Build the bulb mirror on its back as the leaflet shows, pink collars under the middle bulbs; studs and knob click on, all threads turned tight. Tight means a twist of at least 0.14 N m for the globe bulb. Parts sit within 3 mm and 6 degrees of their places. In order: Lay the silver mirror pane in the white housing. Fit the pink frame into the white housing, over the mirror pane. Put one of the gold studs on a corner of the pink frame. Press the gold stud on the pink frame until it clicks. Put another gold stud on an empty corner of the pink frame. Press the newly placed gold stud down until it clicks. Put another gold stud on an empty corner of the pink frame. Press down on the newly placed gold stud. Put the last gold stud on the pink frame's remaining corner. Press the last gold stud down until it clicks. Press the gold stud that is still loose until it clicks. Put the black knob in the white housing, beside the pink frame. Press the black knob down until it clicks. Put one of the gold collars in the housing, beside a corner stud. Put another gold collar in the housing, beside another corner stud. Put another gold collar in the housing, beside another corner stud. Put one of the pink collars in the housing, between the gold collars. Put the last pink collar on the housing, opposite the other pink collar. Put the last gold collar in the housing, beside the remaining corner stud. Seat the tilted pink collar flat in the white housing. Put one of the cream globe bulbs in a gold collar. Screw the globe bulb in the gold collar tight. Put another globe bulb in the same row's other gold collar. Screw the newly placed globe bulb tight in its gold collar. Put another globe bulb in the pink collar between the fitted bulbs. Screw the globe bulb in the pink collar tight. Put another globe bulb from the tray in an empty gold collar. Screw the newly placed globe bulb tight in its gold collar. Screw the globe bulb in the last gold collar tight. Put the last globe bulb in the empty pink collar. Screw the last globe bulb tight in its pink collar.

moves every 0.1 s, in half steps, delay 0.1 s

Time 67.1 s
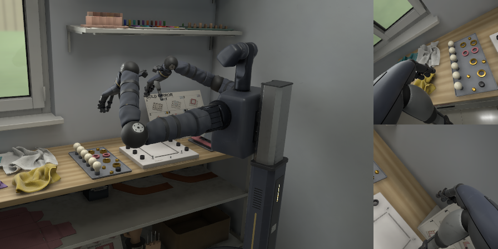C517 R459615747500600500421500562096t515488623i521606624m504606625r487607622l472604602e548596763 L427609637500600500579500438096t515512623i521394624m504394625r487393622l472396602e458608557

hold
B500500494
B500500479
R502500501 L501500503 B500500461
R504500505 B500500449
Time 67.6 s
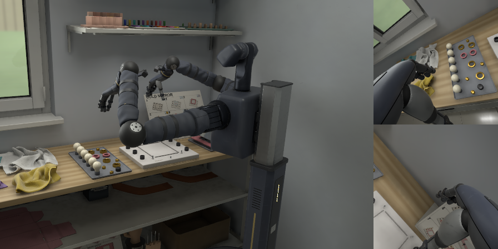C517 R463615751500600500424500565096t515488623i521606624m504606625r487607622l472604602e551596764 L426609642500600500576500435096t515512623i521394624m504394625r487393622l472396602e456608560

L503498507 B500500448
B500500458
L499500497 B500500475
hold
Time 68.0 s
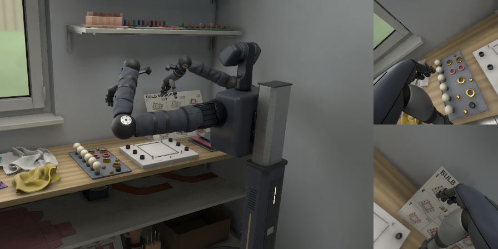C517 R481615767500600500434500575096t515488623i521606624m504606625r487607622l472604602e569596766 L429609664500600500566500425096t515512623i521394624m504394625r488393622l472396602e445608579

R496500495 L497500493
R497500498
hold
L502500501
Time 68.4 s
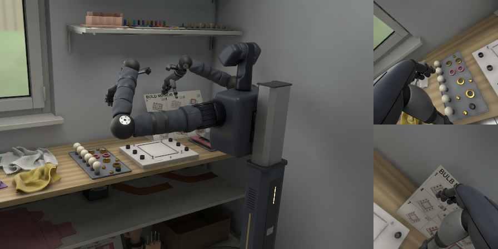C517 R481615766500600500434500575096t515488623i521606624m504606625r487607622l472604602e571596766 L428609664500600500566500425096t515512623i521394624m504394625r487393622l472396602e444608580

hold
hold
hold
Lr500501500
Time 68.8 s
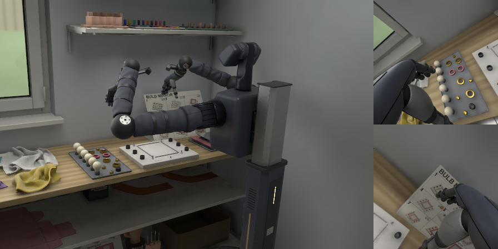C517 R481615766500600500434500575096t515488623i521606624m504606625r487607622l472604602e571596766 L429609664500600500566500425096t515512623i521394624m504394625r487393622l472396602e444608580

Li501500500m501500500r500518501l500505503
Li502500500r500547490l503533506
Li502500500m502500500r502562461l507560489
Lr503543450l507557460
Lr502517459l502529455
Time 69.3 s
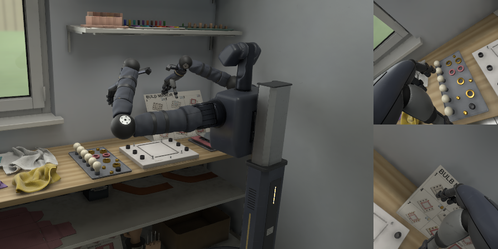C517 R481615766500600500434500575096t515488623i521606624m504606625r487607622l472604602e571596766 L429609664500600500566500425096t515512623i523395624m505394625r488443609l476432607e444608580

Lr501502481l501505470
Ll501499491
R501498498 L502500501t500497501i501506501m500503500r500500497l501499496
R511490486498496503500 L515508514503506502500t500489501i501515501m500512500
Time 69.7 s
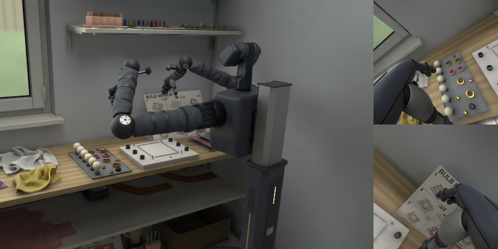C517 R481615766500600500434500575096t515488623i521606624m504606625r487607622l472604602e571596766 L429609664500600500566500425096t515512623i523394624m506394625r490460568l479462562e444608580

R523476470495490504500 L532520529507514504500t500489501i500514501m500512500
R538462453493486507500 L552530546509522508500t500487500i500511500m500512500
R548452440489482510500 L564538560511530509500t500489500i500511500m500512500
R551450435488480509500 L570546569514534508500t500488500i500511500m500512500
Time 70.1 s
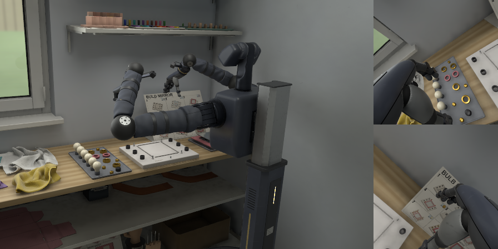C517 R485610760496600497429500571096t515488623i521606624m504606625r487607622l472604602e575595767 L435613670497600504558505419076t515500624i524410626m506407625r490460566l479461560e444609580

R551450435488480509500 L574548571516534508500t500487500i500511500m500512500
R550448434488478509500 L572548570517534506500t500489500i500512500m500512500
R551448433488478509500 L573546568517534506500t500490500i500512500m500512500
R551448433486480508500 L573546568517534503500t500491500m500512500
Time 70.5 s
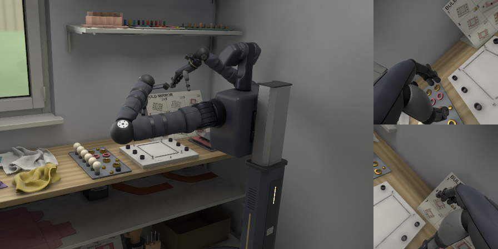C517 R495600747491599489421500561096t515488623i521606624m504606625r487607622l472604602e582593769 L449622684493599515538516409050t515486624i524423626m506420625r490460566l479461560e443615585

R551448435486480508500 L572548570517534503500t500490500i500506500m500505500
R550448434485478505500 L571548572518534502500t500491500i500504500m500505500
R550450434485478505500 L571548572518534502500t501490498i499508498m500506498r500500499l500500499
R548450433485480505500e498492499 L570548569519532500500t500499500i500501500m500503500r500501500l500500499e507554549
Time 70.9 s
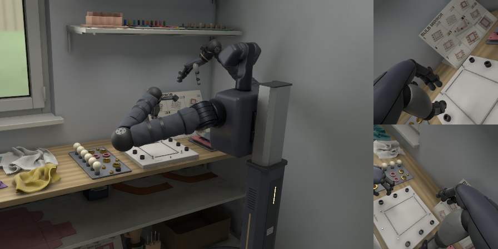C517 R507587730487596476411500546096t515488623i521606624m504606625r487607622l472604602e586591770 L467634702497595530510530405025t515473625i524435626m506432625r490460566l479461560e442627596

R549448436485480505500 L570548569519532500500t500490497i499505498m500505498r500500499
R550448434485478505500 L568548570517534499500t502479492i499509497m500509496r500500497l500500498
R548448433483478504500 L568548570518534497500t500502501i500498501m500499501r500500501l500500501
R547450435483480504500 L568548570519534495500t499510503i501494502l500500501
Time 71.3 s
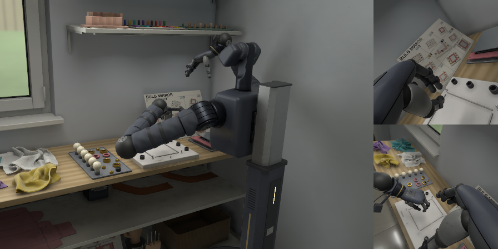C517 R518576715488592464405500531096t515488623i521606624m504606625r487607622l472604602e586588769 L483644718507590542486543411005t516461621i523442623m506440623r490460565l479461559e444639608

R546452437485480502500 L566548571518534494500r500500502
R540460447487484502500 L566548571516534493500
R527470463490488501500 L568548572517532492500
R514484481 L567548574515532491500
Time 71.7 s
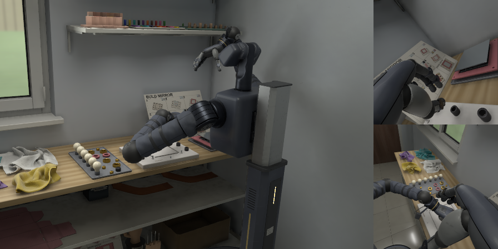C517 R528566701491588453402500517096t515488623i521606624m504606625r487607622l472604602e584583768 L499655734522584550466555423019t515470624i524436625m506436625r490460566l478461560e449648621

L564550575515534491500
R500500500500498500500 L563550574515534491500
L564548575513532490500
L565546573513532490500
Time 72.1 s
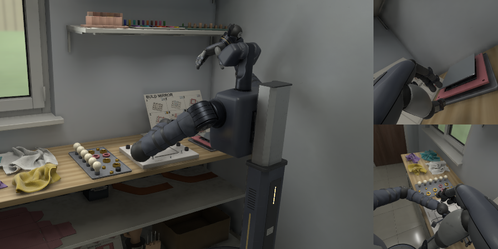C517 R530564699493587451401500514096t515488623i521606624m504606625r487607622l472604602e583582767 L514666750541576551453565441020t515471624i524436625m506436626r490460566l478461560e457654638

L563544569513532490500
L553536556511526490500
L537526539507518493500
L518514520
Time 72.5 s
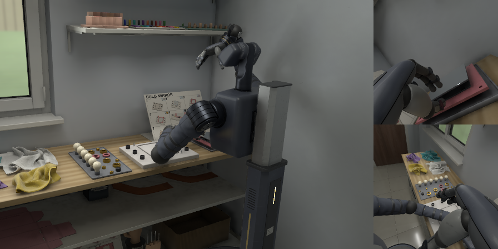C517 R530564699493587451401500514096t515488623i521606624m504606625r487607622l472604602e583582767 L529674765559567545447574459020t515471624i524436625m506436626r490460566l478461560e478663657

L506504506502502501500
hold
hold
L497500501
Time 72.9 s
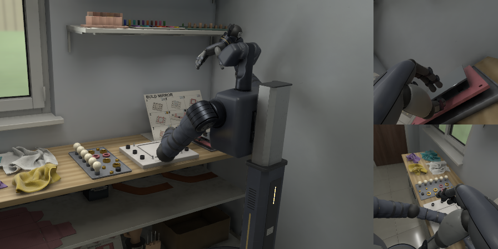C517 R530564699493587451401500514096t515488623i521606624m504606625r487607622l472604602e583582767 L531676767562565544447576462020t515471624i524436625m506436626r490460566l478461560e482663661

hold
L503502502
L509506508
L516510512
L519508514e509494515
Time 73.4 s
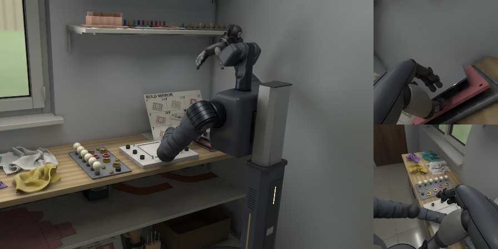C517 R530564699493587451401500514096t515488623i521606624m504606625r487607622l472604602e583582767 L532677768561566544447575462020t515471624i524436625m506436626r490460566l478461560e483662662

L519506514e505490515
L516502512e503490514
L515500509e503492511
L514500508e501492510
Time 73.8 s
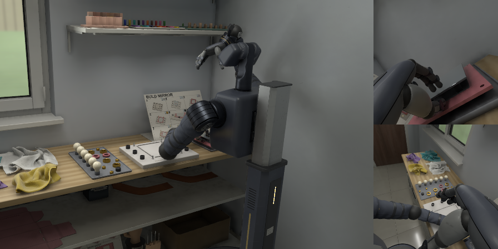C517 R530564699493587451401500514096t515488623i521606624m504606625r487607622l472604602e583582767 L536678771561566544447575462020t515471624i524436625m506436626r490460566l478461560e485661665

L510500506t500495500i500505500m500505500e502492508
L505500503
Li500506500m500506500
Lt500501500i500506500m500506500
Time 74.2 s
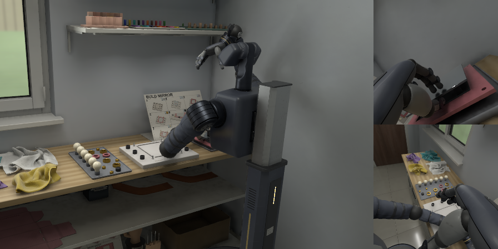C517 R530564699493587451401500514096t515488623i521606624m504606625r487607622l472604602e583582767 L538678772561566544446575462013t515468624i524440626m506440626r490460566l478461560e485659667

Li500506500m500501500
Lt500497499i500502499m500502498
Lt501490498i499502499m500503498r500499499l501500499
Lt501485496i498504498m500506498r500500497l501500497
Lt501484495i498506497m500507497
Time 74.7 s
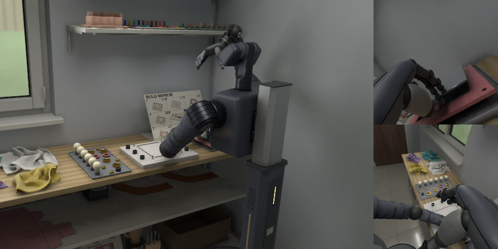C517 R530564699493587451401500514096t515488623i521606624m504606625r487607622l472604602e583582767 L538678772561566544447576462010t515468624i524443626m506442625r490460566l479461559e485659667

Lm499508496r500500497l501500497
Lm499509496r500500497l500500498
Li500505499r500500497l500500498
Lr500500497l500500498
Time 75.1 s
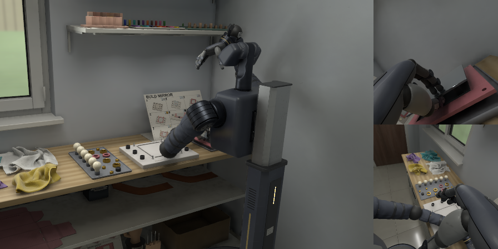C517 R530564699493587451401500514096t515488623i521606624m504606625r487607622l472604602e583582767 L538678772562565544447576462008t515466624i523444625m506442625r490460562l479461556e485660667

Le508506498
Li499505498r500499497l500499498e517512499
L502494501
L503480502501500498500
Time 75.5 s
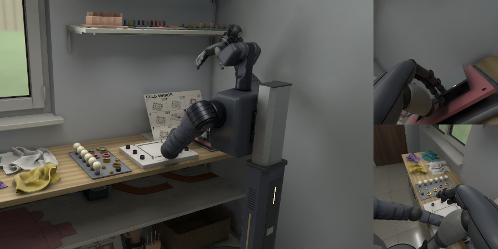C517 R530564699493587451401500514096t515488623i521606624m504606625r487607622l472604602e583582767 L538678772562565544447576462008t515466624i524444625m506442625r491460559l479460553e487661667

L505466503502500497500r499499499l500499498e482486503
L507454504502500497500e481484505
L506446506503500495500t500490497r500499499l500499499
L507444507503500495500
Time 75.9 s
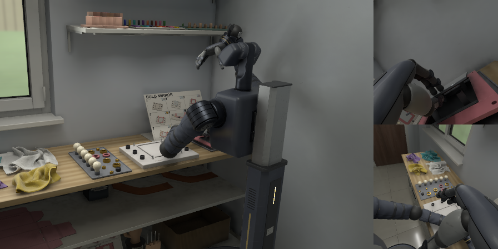C517 R530564699493587451401500514096t515488623i521606624m504606625r487607622l472604602e583582767 L539673773563563545449577463004t515463623i524445625m506444625r490459557l478459552e485659667

L510442506503500495500i499506498r500499499
L510440506503500495500r499499499
L512438507t501491497r499499499
L514436511501500498500
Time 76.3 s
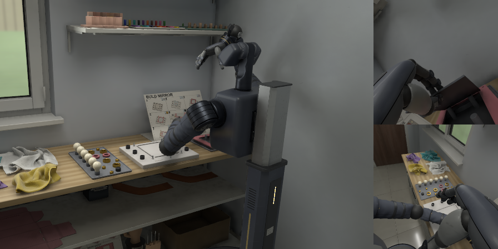C517 R530564699493587451401500514096t515488623i521606624m504606625r487607622l472604602e583582767 L541659775566559547452581465000t515461623i524446625m506446624r490458556l478458551e484657669

L518436513e489468521
L521440515499500502500m500506497
L524440515497500505500
L520436513
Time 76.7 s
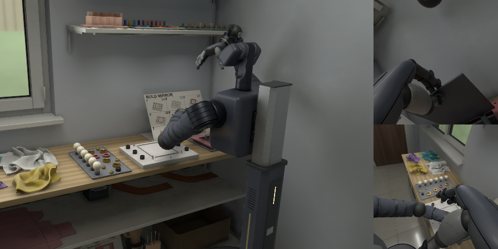C517 R530564699493587451401500514096t515488623i521606624m504606625r487607622l472604602e583582767 L545645778566559547452581465000t515461623i524446625m506446624r490457556l478458551e482650674

L503440502498494503500
L470454484497480505500e434464478
L445470467495470504500t500493498i498506498e406460454
L441486462496470502500e408454448
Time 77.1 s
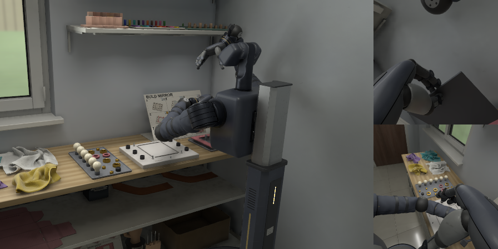C517 R531564699493587451401500514096t515488623i521606624m504606625r487607622l472604602e583582767 L545633778560563549451578460000t515461623i524446625m506446624r490457556l478458551e475641675

L448496466496472502500
L457500471494476501500e430422462
L466498475496482500500e457460467
L471498478496486500500e486520470
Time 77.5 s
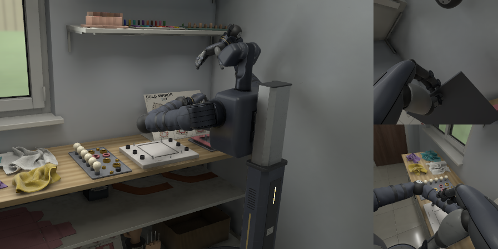C517 R530564699493587451401500514096t515488623i521606624m504606625r487607622l472604602e583582767 L533632771547566559459575448000t515461623i523446625m506446624r490457556l478458551e456627665

L472498481497484501500
L469498481497484501500e511566471
L461498476497478501500
L444498465494470501500
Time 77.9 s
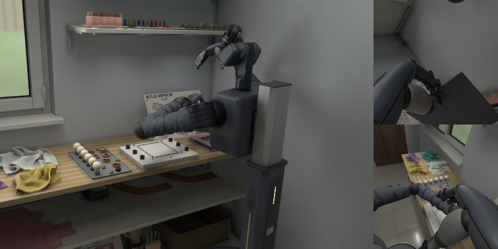C517 R530564699493587451401500514096t515488623i521606624m504606625r487607622l472604602e583582767 L526632767540568562466574442000t515461623i523446625m506446624r490457556l478458551e456636658

L429498459492462502500
L426498457492460502500
L428500456493460500500
L430498457493460500500
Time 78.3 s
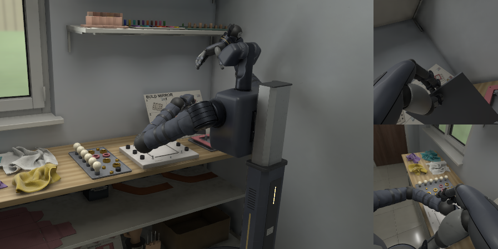C517 R530564699493587451401500514096t515488623i521606624m504606625r487607622l472604602e583582767 L511631758522572566482570431000t515461623i523446625m506446624r490457556l478458551e457649648

L429498459493460500500
L429498459491462499500
L427500458492462498500
L427500458492460498500
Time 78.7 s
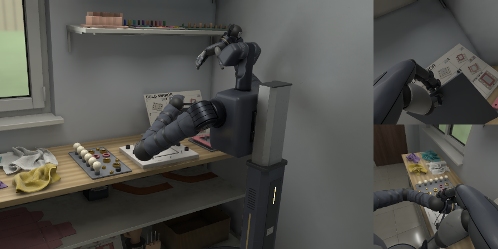C517 R530564699493587451401500514096t515488623i521606624m504606625r487607622l472604602e583582767 L494631749503575566505566425000t515461623i523446625m506446624r490457556l478458551e458654641

L429498459492460498500
L431498460492462498500e492498486
L432500461492462498500e490494487
L432500461493464496500
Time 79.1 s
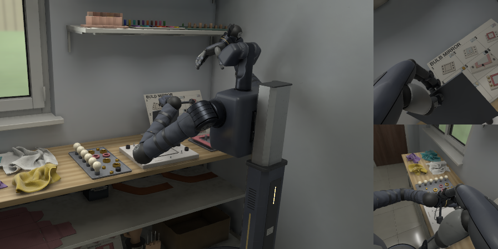C517 R530564699493587451401500514096t515488623i521606624m504606625r487607622l472604602e583582767 L477631739486579560529561426000t515461623i523446625m506446624r490457556l478458551e457656636

L446506469495470497500
L468516483497482498500
L486518492497492501500
hold
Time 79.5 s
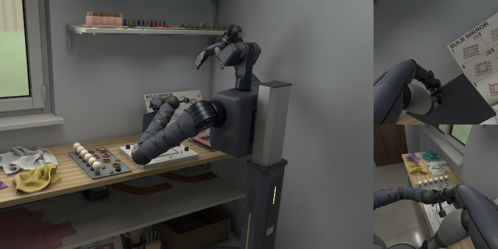C517 R530564699493587451401500514096t515488623i521606624m504606625r487607622l472604602e583582767 L465633733476581553546557433000t515461623i523446625m506446624r490457556l478458551e457656633

hold
L502498501500500500500
hold
L495504504500502500500
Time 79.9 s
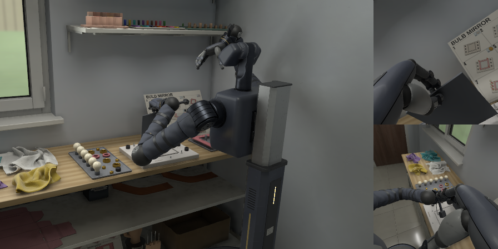C517 R530564699493587451401500514096t515488623i521606624m504606625r487607622l472604602e583582767 L465634732475582552547557433000t515461623i523446625m506446624r490457556l478458551e457656632

L488512509500508500500t499493498
L485516509500508500500
L489514503
L495508497
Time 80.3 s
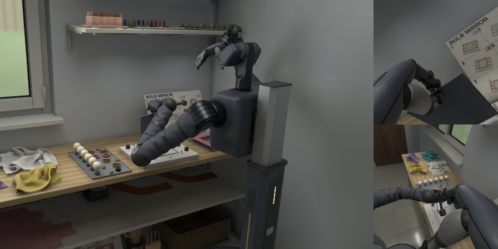C517 R530564699493587451401500514096t515488623i521606624m504606625r487607622l472604602e583582767 L463637734477582553544557431000t514461623i523446625m506446624r490457556l478458551e456656630

L494502494
L494502494
L497504498
L506504499501500503500
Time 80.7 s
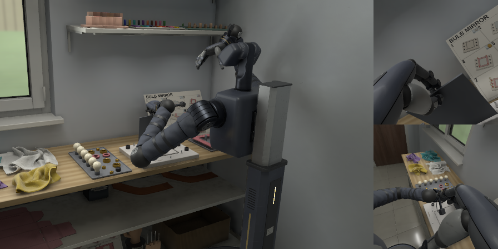C517 R530564699493587451401500514096t515488623i521606624m504606625r487607622l472604602e583582767 L461638733477582553544557431000t514461623i523446625m506446624r490457556l478458551e456657628

L521508496501498510500
L533514492502496515500
L539520486506496518500
L533518485505498515500
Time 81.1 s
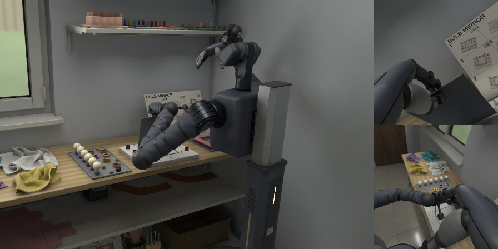C517 R530564699493587451401500514096t515488623i521606624m504606625r487607622l472604602e583582767 L464640732473580553542560432000t514461623i523446625m506446624r490457556l478458551e458659628

L517508492
hold
hold
L521524470514496508500e518524455
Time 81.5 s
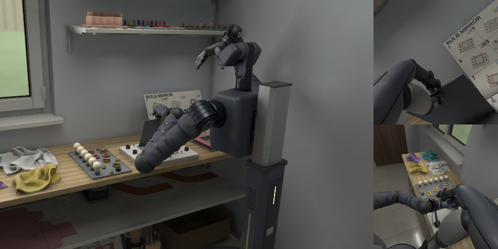C517 R530564699493587451401500514096t515488623i521606624m504606625r487607622l472604602e583582767 L469642730465576555538565434000t514461623i523446625m506446624r490457556l478458551e461662626

L542548439526492518500e545548408
R502498497 L548560429530494521500t501494498i500505498e557548387
L544564436526498516500e555530391
L535568454514500508500e543516414
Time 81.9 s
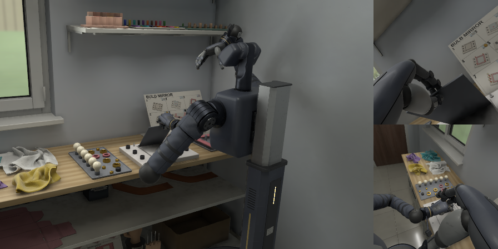C517 R530564699493587451401500514096t515488623i521606624m504606625r487607622l472604602e583582767 L475650721456563564533577446000t514462623i523447625m506447624r490457556l478458551e469670610

L523566470t500493498i499503499m500504498e530506443
L512562484502500501500e520504463
L504560493e515504476
L499554497
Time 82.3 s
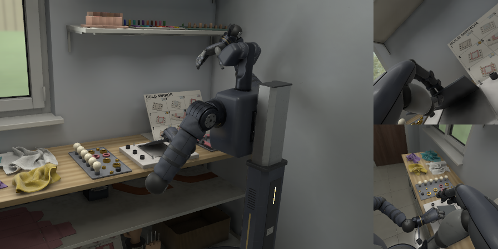C517 R530564699493587451401500514096t515488623i521606624m504606625r487607622l472604602e583582767 L481664713454557568530582451001t515463624i523447625m506448623r490457556l478458551e476672596

L498548499497500498500
L498536499488500493500
L500522500481500488500t500492498i500502499m499502499
L498512503476500485500t500496499i500501500m500501500
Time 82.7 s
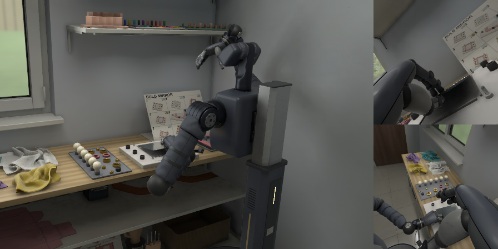C517 R530564699493587451401500514096t515488623i521606624m504606625r487607622l472604602e583582767 L481674713454559567531581450002t514465624i523448625m506448623r490457556l478458551e478672594

L497506505474500482500t500499499i500499500m500499500
L495500504472500481500t500499499i500497500m501498500
L496498507471500482500t500495499i500499500m501500500
L496500507471500482500t500496499i500498501m500499501e474492545
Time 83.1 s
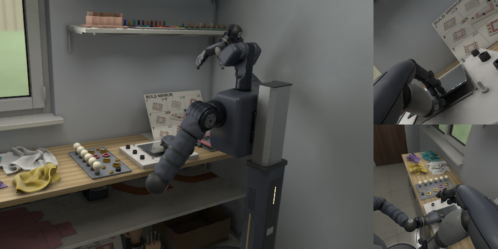C517 R530564699493587451401500514096t515488623i521606624m504606625r487607622l472604602e583582767 L481677713464576553541564435009t514471625i523447624m506446623r490457556l478458551e475672598

L496500507473500483500t500498499i500494501m500495501r500500501
L495502509473500483500t500506498i501482500m500483501r500503503l500501501
L494502510472500481500t500497498i500490500m499490502r500502506l501503503
L494502510472500481500t501505498i500484499m499484501r500500504l501502505
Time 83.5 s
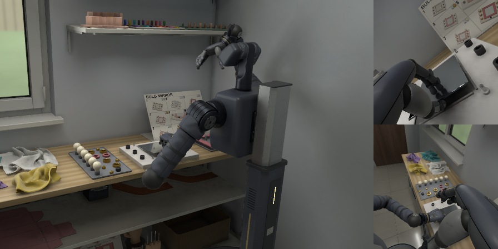C517 R530564698493587451401500514096t515488623i521606624m504606625r487607622l472604602e583582767 L480677713473588539547547425016t514474625i523442625m507443623r490458556l478458551e471671608

L495502509473500483500t501509499i500491500m499488501r500500503l500501503
L497504505474500484500t501509499i500494500m500488501r500500502l500500502
L499504502475500483500t500508500i500500501m500493501r500500502l500500502
L501502498479500485500t500501500i500499500m500498500r500500504l501500504
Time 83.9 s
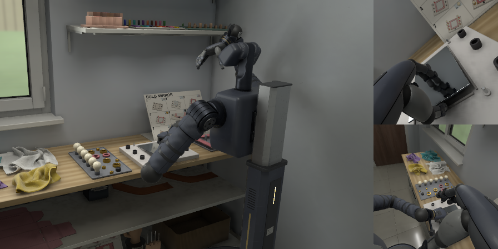C517 R530564699493587451401500514096t515488623i521606624m504606625r487607622l472604602e583582767 L480679714487598517552522417043t515482623i524425625m506422625r490460562l478461556e468669618

L502500497481500488500t500492501i500501500m500504500r500500502l501500503
L501500498488500493500t500496501m500503500r500500502
Lm500505500
Lt500498500i500502500m500502500
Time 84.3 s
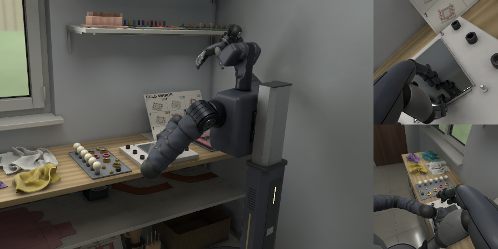C517 R530564699493587451401500514096t515488623i521606624m504606625r487607622l472604602e583582767 L480679714496600504553505415040t515480624i523425625m506423625r490459565l479461559e467668624

Lt500501500i500500501m500502500
L503496499
L503480502i500499500e491492511
L506464509500506500500
